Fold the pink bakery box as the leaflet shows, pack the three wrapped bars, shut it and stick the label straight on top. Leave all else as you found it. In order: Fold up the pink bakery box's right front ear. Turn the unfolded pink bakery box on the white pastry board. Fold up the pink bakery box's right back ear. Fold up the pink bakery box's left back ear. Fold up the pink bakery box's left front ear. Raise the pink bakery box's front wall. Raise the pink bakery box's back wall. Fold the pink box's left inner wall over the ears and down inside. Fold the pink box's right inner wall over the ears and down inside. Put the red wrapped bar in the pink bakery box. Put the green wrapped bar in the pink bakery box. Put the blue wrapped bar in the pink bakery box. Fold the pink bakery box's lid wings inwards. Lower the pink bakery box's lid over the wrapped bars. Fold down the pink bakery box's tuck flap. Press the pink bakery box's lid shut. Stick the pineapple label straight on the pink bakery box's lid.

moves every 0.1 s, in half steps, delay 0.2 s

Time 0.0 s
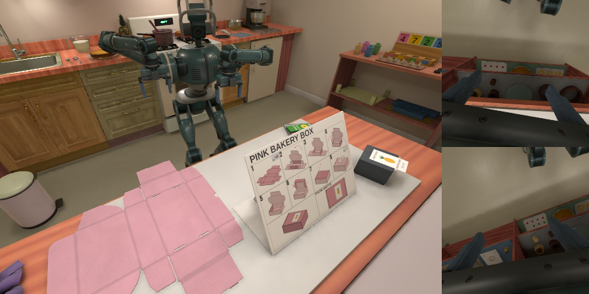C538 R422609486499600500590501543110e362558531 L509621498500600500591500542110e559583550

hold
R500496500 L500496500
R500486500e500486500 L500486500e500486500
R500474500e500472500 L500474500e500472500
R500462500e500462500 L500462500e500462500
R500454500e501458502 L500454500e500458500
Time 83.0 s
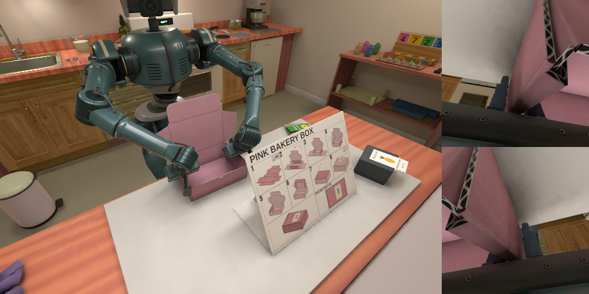C538 R456650391472582550413500451024e407572384 L507649419472582550413500451024e530577461

R498500501e500492500
hold
hold
R498502501
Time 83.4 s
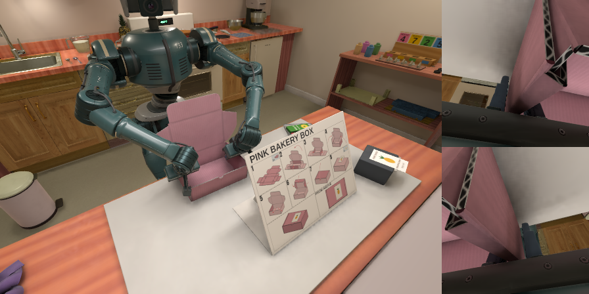C538 R456650391472582550413500452024e407571384 L507649419472582550413500451024e530577461

hold
hold
L500500500500500500486
hold
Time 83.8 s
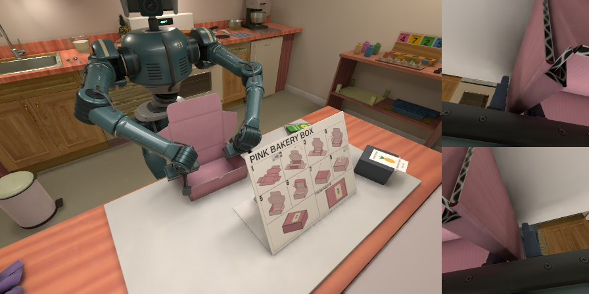C538 R456649392472582550413500451024e407571384 L507649419472582550413500451024e530577461

hold
hold
L498502501500500500497
L498506501
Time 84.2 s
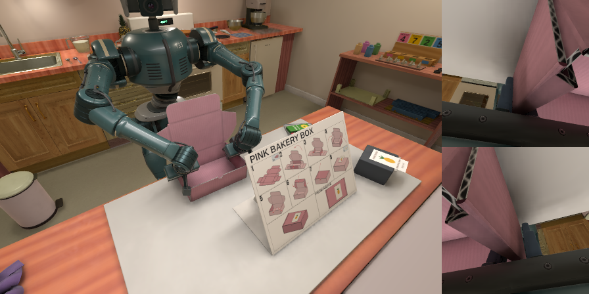C538 R456649392472582550413500451024e407571384 L508649419472582550413500451009e530577461

L500512500
L500520500
L500528500500500500504
L500536500
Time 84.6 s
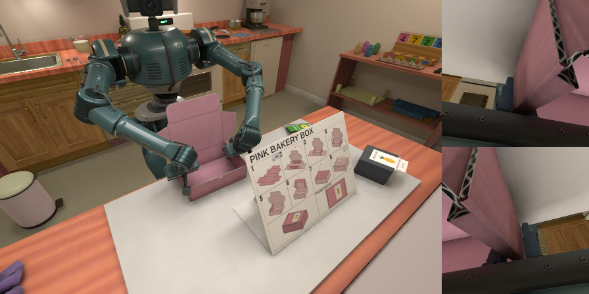C538 R455649392472582550413500451024e407571384 L507649420472582550413500451008e530577461

L501536502503500500497
L501536504
L499536506
hold
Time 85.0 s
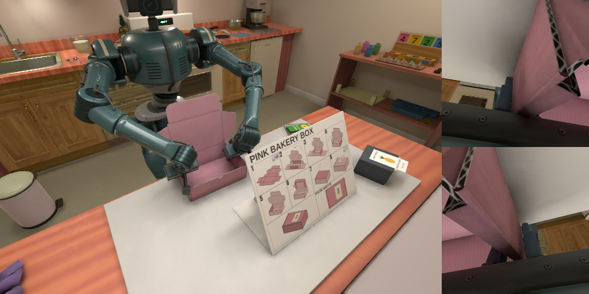C538 R455649392472582550413500451024e407571384 L507651419473584547413499451011e530577461

hold
L500520507507500502497
L502506506507500502497e496498495
L499502506
L499502506
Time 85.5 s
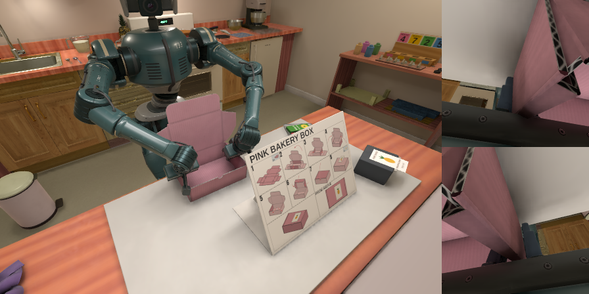C538 R455650392472582550413500451024e407571384 L508651419473584547413499451009e530577462

L499508506507500502497
L499518506
L499526506
L499532506
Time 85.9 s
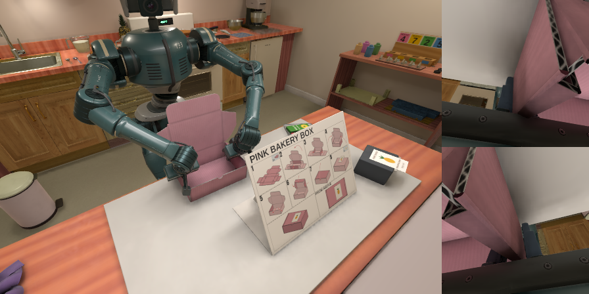C538 R456649392472582550413500451024e407571384 L508650419473584547413500451009e530576461

L499534506
hold
hold
L500536507
L499538506
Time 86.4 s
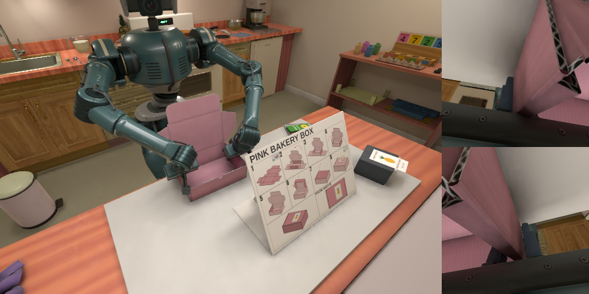C538 R455649392472582550413500451024e407571384 L508651419473584547413500451009e530576461

hold
L499540506
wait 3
L499540506508500504504
hold
R504504495
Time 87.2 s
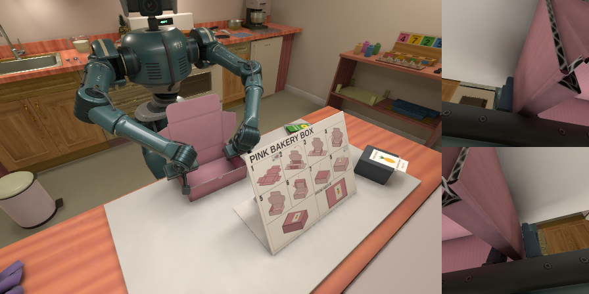C538 R455649392472582550413500451024e407571384 L508651419474584547413500451009e530576461

hold
hold
hold
hold
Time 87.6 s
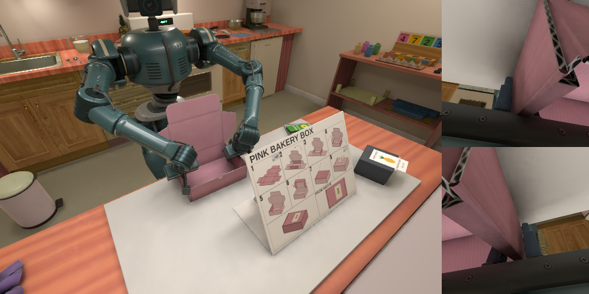C538 R455649392472582550413500451024e407571384 L508651418474586545413499451013e531576462

hold
hold
hold
R502502496500500500484 L499522511
L497510510
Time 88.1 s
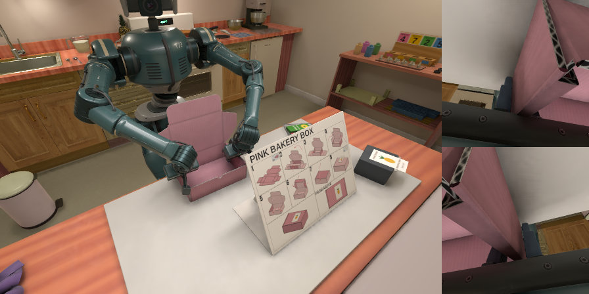C538 R455649392472582550413500451024e407571384 L508652418474586544413499451013e531576462

L497502510
R507502500 L496496508
R507506500 L498498507
R504512499
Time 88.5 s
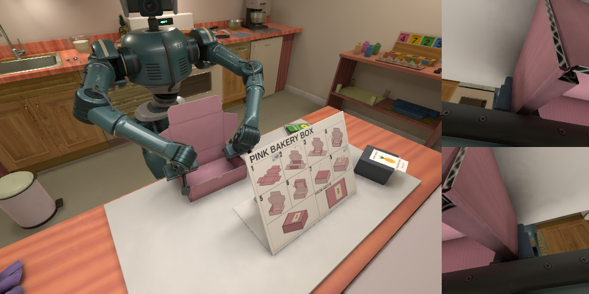C538 R455649392471582550413499451009e407570384 L508650419473584547413500451013e531576461

R504520499502502499497
R504530499 L497504502
R503538500
R503546500
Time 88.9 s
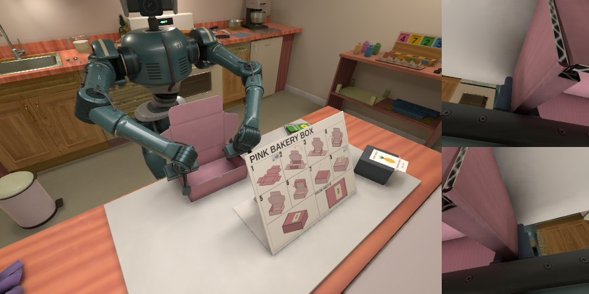C538 R455649392471582550413499451009e407571384 L507650420472583549413500451013e530576461

R503548500
hold
hold
R502528499
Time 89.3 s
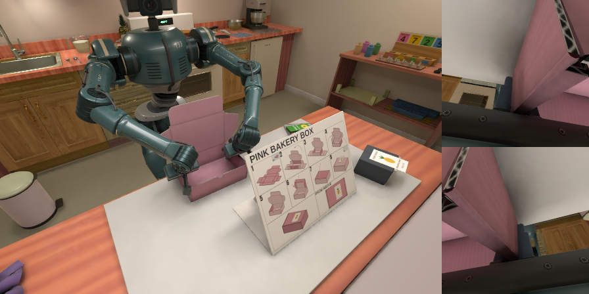C538 R455649392471582549413499450009e408571384 L507650420472582550413500451013e529577461

R499510498
R499506498
hold
L502504499501500502500
hold
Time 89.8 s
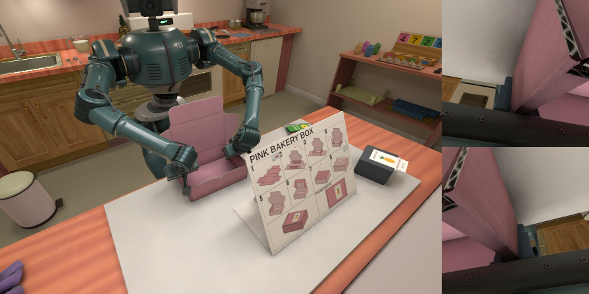C538 R455649391471582550413499451009e407571384 L507650420473582550413500451013e530576461

hold
R496508498502502499504 L500504500
R495512496
R495516496
R496522498
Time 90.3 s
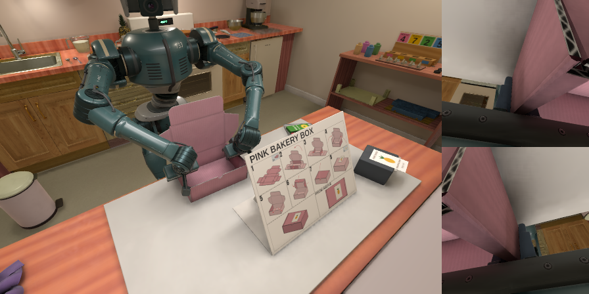C538 R455650391472582550413500451013e407571384 L507650419472582549413500451013e530576461

R496528498
R494534499
R494538499
R492540499
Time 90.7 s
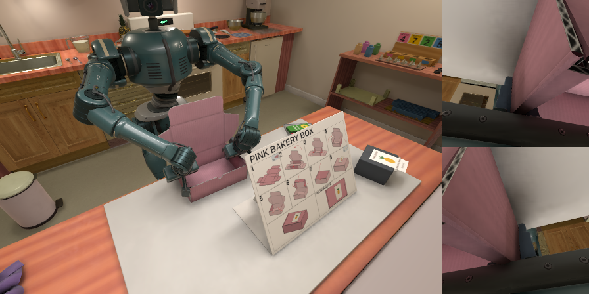C538 R455651391473583549413501451013e406571384 L507650420472582549413500451013e529576461

R490540500
R488540501
hold
hold
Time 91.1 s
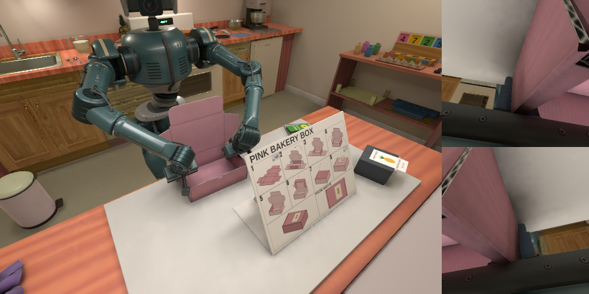C538 R456652390476586546413502451013e405571384 L507650420472582549413500451013e529577461

R493518500514500512521 L504500492503500500521
R496494498514498512500 L504490489500500500500
R499458498508500507500 L505462491495500496500
R497420500497500500500 L506432495487498493500
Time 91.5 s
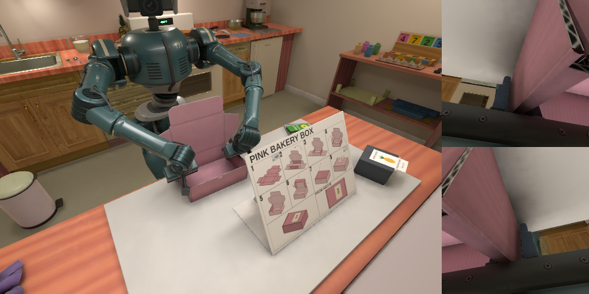C538 R456652390475586545413501451022e405571383 L507649419472582550413500451022e529577460

R491396489475500484500 L508410494469498483500
R482396473460502470500e406402492 L509408488457500477500
R447424457468504464500e369428500 L505440491471500485500
R412456444485504464500 L500482497491500495500
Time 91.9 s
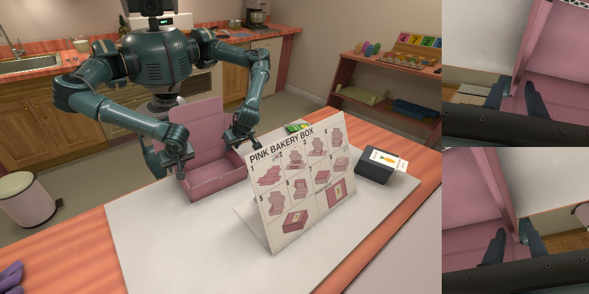C538 R455634388482592534413501451034e398560382 L509634417480592535413500451034e537565466

R397472435494504462500
R396474436494504462500
R399474441492506463500
R411476447493504468500
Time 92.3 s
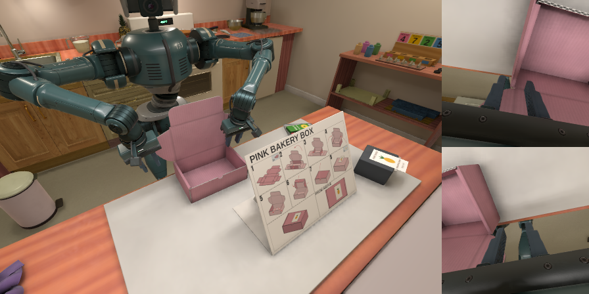C538 R436624375511597522414520453034e365552384 L509629416485595527413500451034e540557470

R447488467495502481500
R484498489
hold
hold
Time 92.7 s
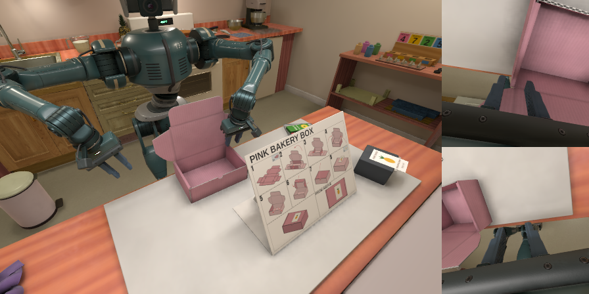C538 R421620367531594517419535454034e340558395 L509629417485595527413500451034e540558470

hold
L500500500
hold
R500500500 L501500502
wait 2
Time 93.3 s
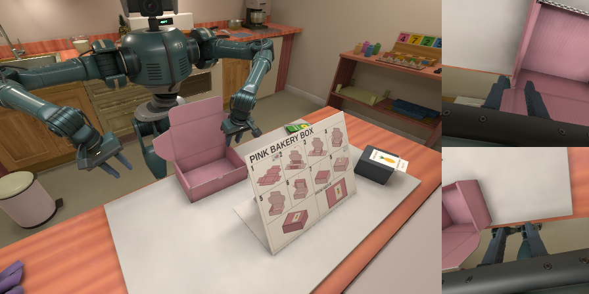C538 R421620367530594517418534454034e341558395 L509629417485595527413500451034e540558470

hold
B501502495
B504507482
B509513465
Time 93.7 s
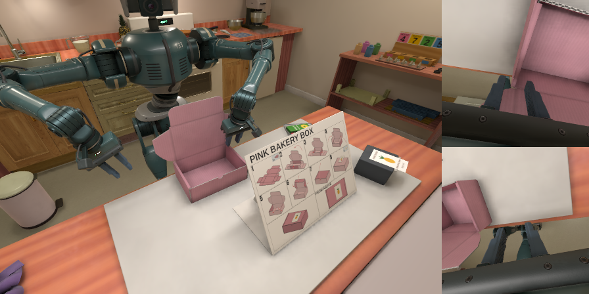C538 R421620367530594517418534454034e341558395 L509629417485595527413500451034e540558471

L502500499 B513518450
B514521442
L500500500 B514521442
B513519449
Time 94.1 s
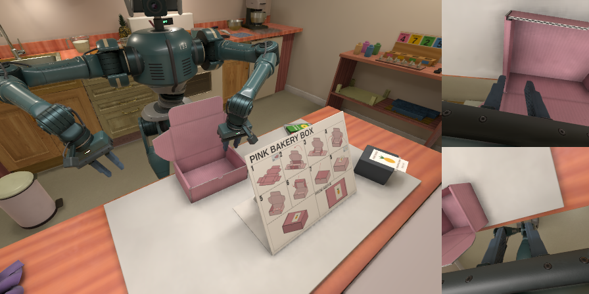C538 R412620368532594513413534464034e337558404 L506629407488595528408500462034e543557459

B510514462
B505507480
hold
hold
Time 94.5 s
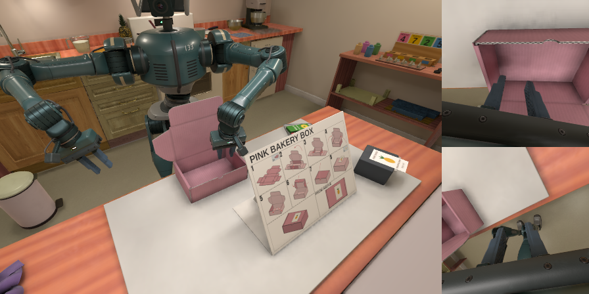C538 R403620371533594509409534477034e333558419 L502629396492595530403500475034e545557441

hold
hold
hold
L505500504500498500500
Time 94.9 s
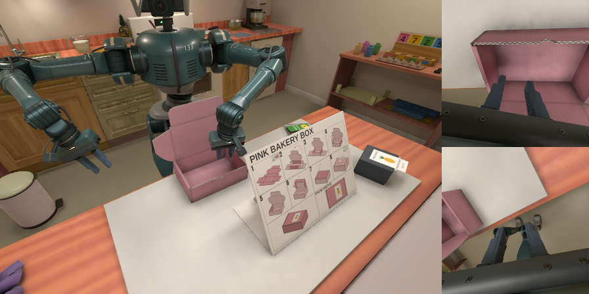C538 R403620371533594509409534477034e333558419 L501629396492595530403500475034e545557440

L537502525500484500500
L572504548500466500500
L601506566500454500500
L614506576500448500500
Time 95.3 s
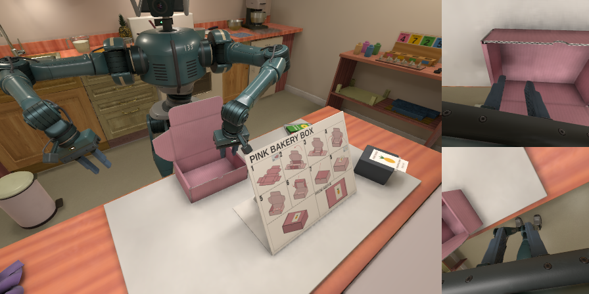C538 R403620371533594509409535477034e333558419 L504629399491595529405500470034e549557443

L619506580499446498500
L622506580499446498500
L622506580500446500500e553502631
L623506582502446499500
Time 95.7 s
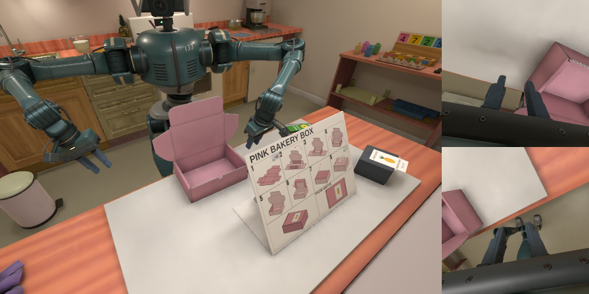C538 R403620371533594509409535477034e333558419 L532630417480595522426500433034e569557467

L622506580502446499500
L622508580502446499500
L624506579500444500500
L622506580500444500500
